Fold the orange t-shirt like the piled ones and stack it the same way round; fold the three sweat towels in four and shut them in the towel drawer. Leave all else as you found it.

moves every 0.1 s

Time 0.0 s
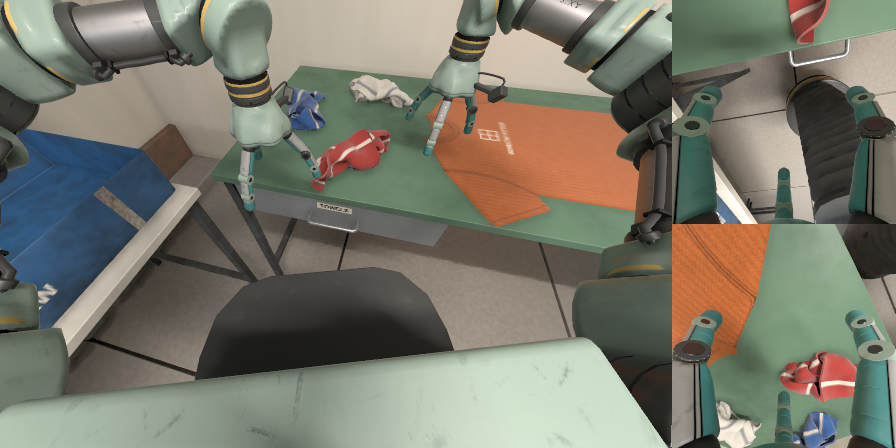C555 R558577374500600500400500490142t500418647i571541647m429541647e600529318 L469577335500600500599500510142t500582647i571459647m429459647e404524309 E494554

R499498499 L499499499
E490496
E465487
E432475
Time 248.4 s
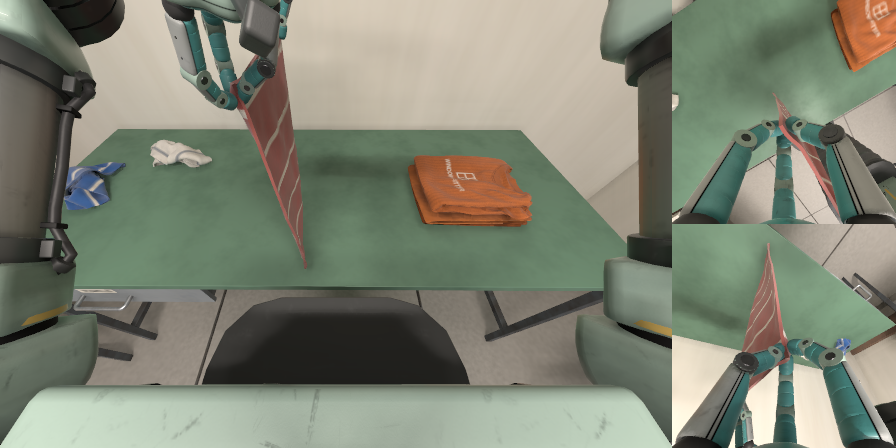C552 R471527321476593529403476496002t500497648i511506647m492508647e552493307 L471527382520597514598480499001t500511648i502495647m493496649e444500312 E500552

hold
hold
hold
R505504497499499499500 L504505498
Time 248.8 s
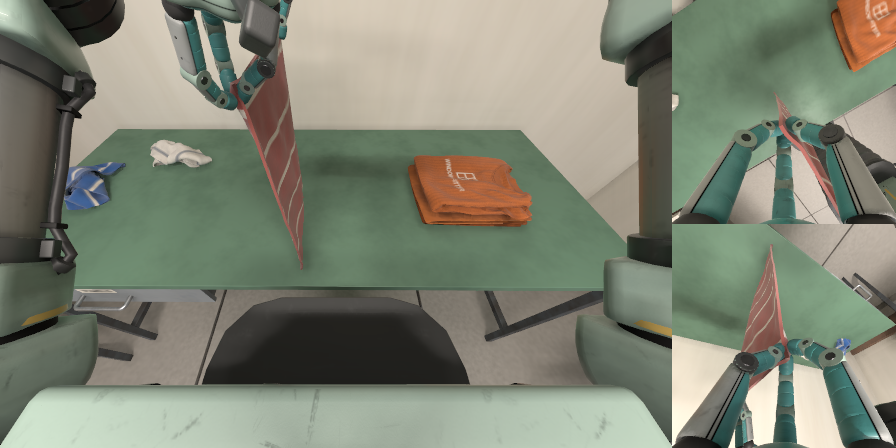C552 R471527320476593529403476496002t500497648i511506647m492508647e552493307 L471527382520597514598480499001t500511648i502495647m493496649e444500312 E500552

R510509497498499498500 L508510498
R515515497497500497500 L512516498502500499500
R517518497497500497500 L516519498
R520521497497500497500 L518521497502499499500
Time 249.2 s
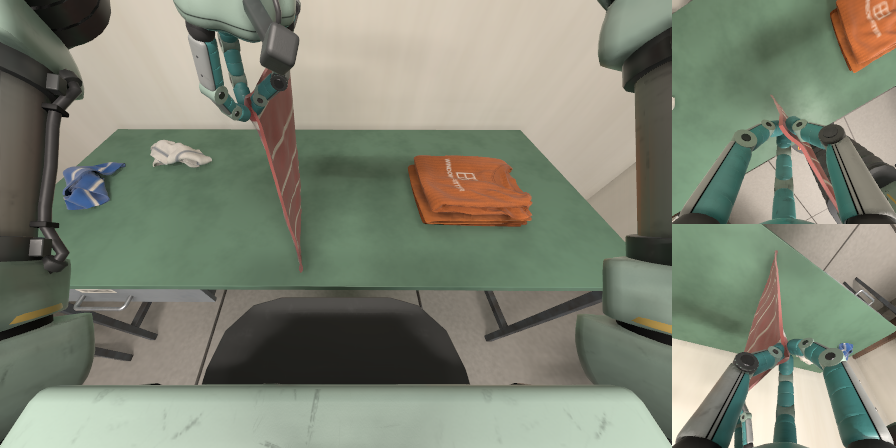C552 R475531320478594527403478497002t500497648i511506647m492508647e554495309 L474531382520597515598480498001t500511648i502495647m493496649e439501312 E500552

R521523497497499497500 L520523497502499499500
R523524497497499496500 L522525498502499499500
R525525497497499496500 L524526498502499498500
R526526497497500496500 L525527498502499498500
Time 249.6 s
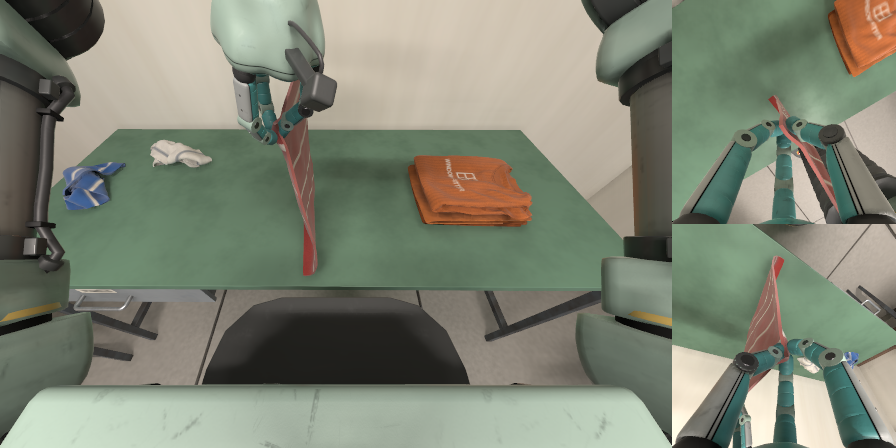C552 R481539320481595524402481497002t500497648i511506647m492508647e560499311 L481539382521597516598479499001t500511648i502495647m493496649e436503313 E500552

R527527497496500496500 L525527498
R527527497 L525527499502500499500
R527527497496500496500 L526527499503500499500
R528527497496500496500 L527526499
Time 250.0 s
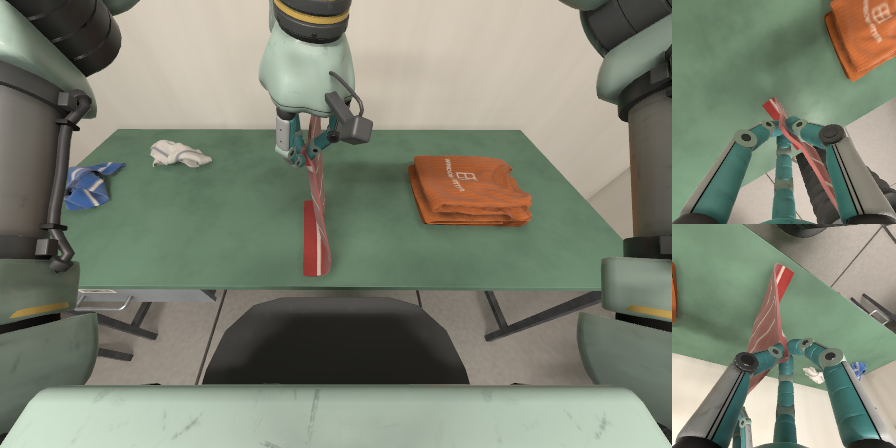C552 R489548320484596521401484498002t500497648i511506647m492508647e567504314 L489549382522596518598478498001t500511648i502495647m493496649e435508316 E500552

R530526497496500495500 L529526499503499498500
R532527497496499495500 L531526499
R534527497496499495500 L532527499502499497500
R535527497495500495500 L534527499
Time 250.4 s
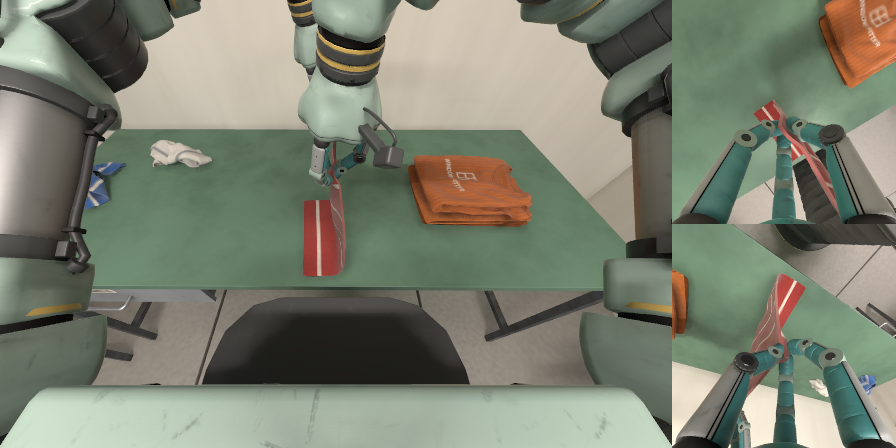C552 R499557320489598518401489498002t500497648i511506647m492508647e574510315 L499558382523595520597477498001t500511648i502495647m493496649e438512318 E500552

R535527498495500495500 L534526500502499498500
R535526498495500495500 L534525500502500498500
R534525497496500495500 L533524500503500498500
R533523497497500496500 L532522499503499497500
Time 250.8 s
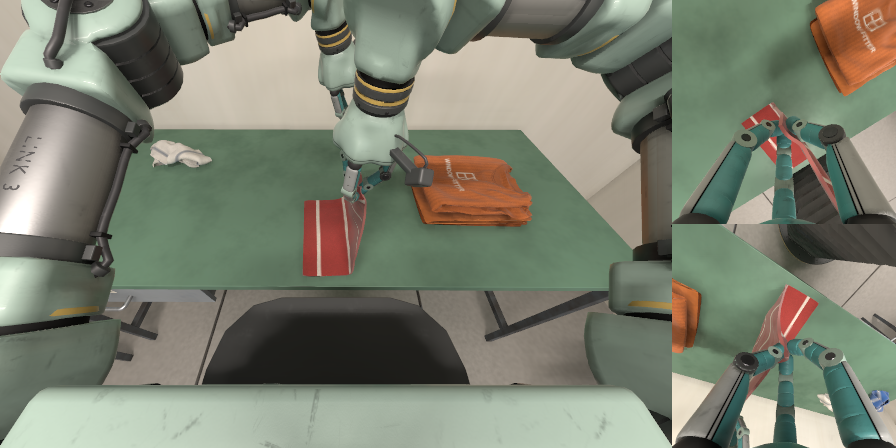C552 R510566320494599513400494499002t500497648i511506648m492508647e583515315 L510566382525595521597475497001t500511648i502495647m493496649e444518321 E500552

R533521497497499496500 L532520499503499497500
R533519497 L532518499502499496500
R534518497498500497500 L533517500502500497500
R534517497 L532516500502500497500
